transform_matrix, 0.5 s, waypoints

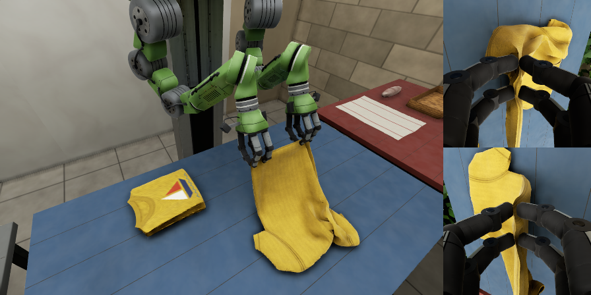R 472 -83 199, 46 0 -89, -89 1 -46, 0, tips 18 -9 145, 18 7 143, -18 7 144, -18 -9 144. L 473 111 199, 47 0 -88, 88 -1 47, 0, tips 18 9 144, 18 -6 144, -18 -8 144, -18 8 144. Base. Camera 762 -388 612, -63 40 -67, 51 86 2
right matrix: -0.009 -0.886 0.463 0.472 -1.000 0.008 -0.004 -0.083 -0.001 -0.463 -0.886 0.199; gripper: 0.000; thumb: 0.018 -0.009 0.145; index: 0.018 0.007 0.143; middle: -0.018 0.007 0.144; ring: -0.018 -0.009 0.144
left matrix: 0.004 0.885 0.466 0.473 1.000 -0.005 0.002 0.111 0.004 0.466 -0.885 0.199; gripper: 0.000; thumb: 0.018 0.009 0.144; index: 0.018 -0.006 0.144; middle: -0.018 -0.008 0.144; ring: -0.018 0.008 0.144
base: 0.000 0.000 0.000

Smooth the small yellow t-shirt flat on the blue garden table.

right matrix: -0.010 -0.929 0.369 0.422 -1.000 0.011 -0.001 -0.076 -0.003 -0.369 -0.929 0.160; thumb: 0.018 0.015 0.130; index: 0.018 -0.025 0.122; middle: -0.018 -0.026 0.122; ring: -0.018 0.026 0.121
left matrix: 0.004 0.929 0.370 0.422 1.000 -0.004 -0.001 0.119 0.001 0.370 -0.929 0.160; thumb: 0.018 -0.015 0.130; index: 0.018 0.026 0.121; middle: -0.018 0.026 0.122; ring: -0.018 -0.026 0.121
